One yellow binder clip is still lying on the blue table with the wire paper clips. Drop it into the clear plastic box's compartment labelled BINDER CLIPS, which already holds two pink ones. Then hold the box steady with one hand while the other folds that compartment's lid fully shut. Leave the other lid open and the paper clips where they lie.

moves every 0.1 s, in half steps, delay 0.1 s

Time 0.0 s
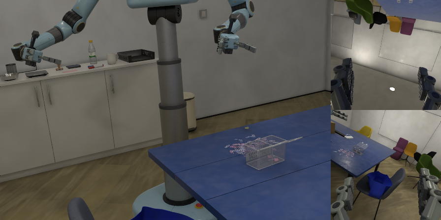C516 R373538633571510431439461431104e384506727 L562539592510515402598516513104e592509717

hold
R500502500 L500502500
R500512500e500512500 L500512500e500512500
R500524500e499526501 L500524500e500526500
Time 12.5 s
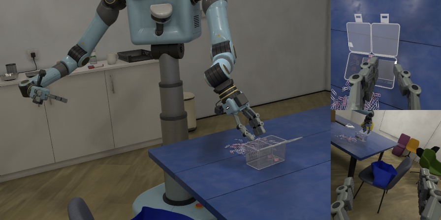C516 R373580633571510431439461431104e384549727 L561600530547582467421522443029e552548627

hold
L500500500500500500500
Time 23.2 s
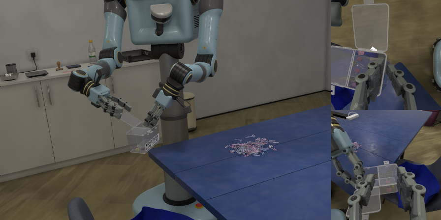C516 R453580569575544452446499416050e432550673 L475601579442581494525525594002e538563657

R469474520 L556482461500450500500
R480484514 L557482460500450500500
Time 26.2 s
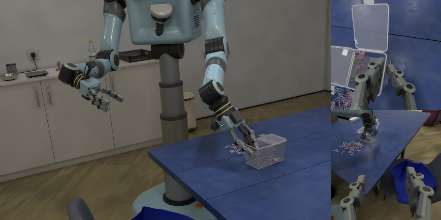C516 R445575574576544452447500415070e427552677 L558613528549581468422524442002e546542622

hold
hold
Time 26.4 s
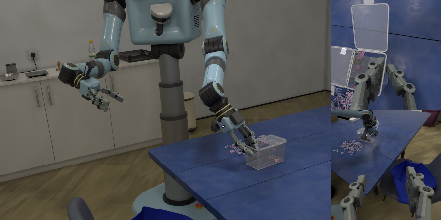C516 R445575574576544452447500415070e427551677 L559613528549581468423524442002e545542621

L499502501501500501510
L499502501501500501504
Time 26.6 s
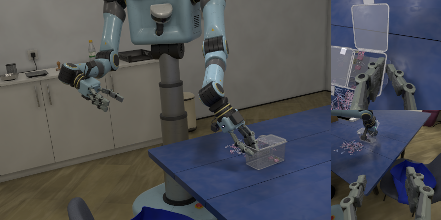C516 R445575574576544452447500415070e427551677 L559613528549581468423524442002e545542621

L499500501501500499520
L500492500
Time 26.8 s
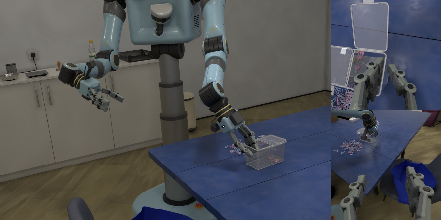C516 R445575574576544452447500415070e427551677 L558614528549581469422524442010e545541621

L500484500
L501472501
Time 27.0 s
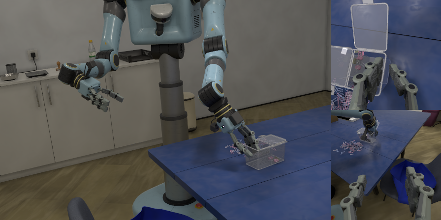C516 R445575574576544452447500415070e427551677 L558613528550581469423525442018e545541620

L500460503
L496446504
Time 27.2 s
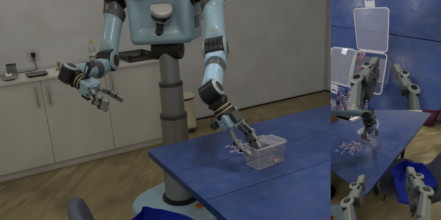C516 R445575574576544452447500415070e427551677 L558611528550581469423525442026e545542622

L490436505500500500540
L484426509500500500540
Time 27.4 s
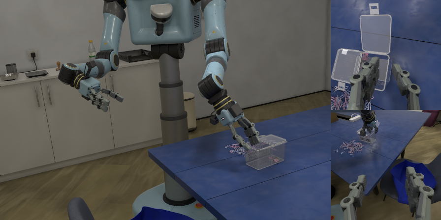C516 R445575574576544453447500415070e427551677 L558606529550581469423525442026e547545624

L478424515500500500540
L474428517500500500535
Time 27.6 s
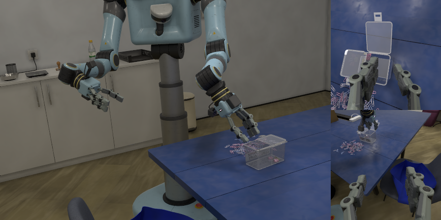C516 R445575574576544453447500415070e427551677 L557598530549581469422525442035e547546625

L475438516
L481454510
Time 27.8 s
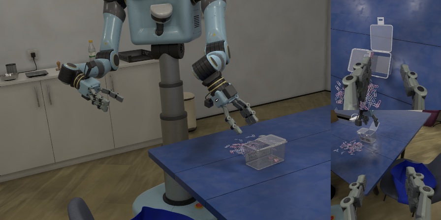C516 R445575574576544453447500415070e427551677 L553589532549581468422524442068e547548627

L489468506
L496484504
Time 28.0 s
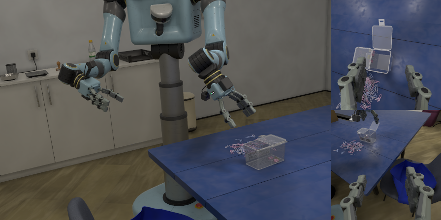C516 R445575574576544453447500415070e427551677 L552585533549581468422524442070e546548627

L499494501
hold
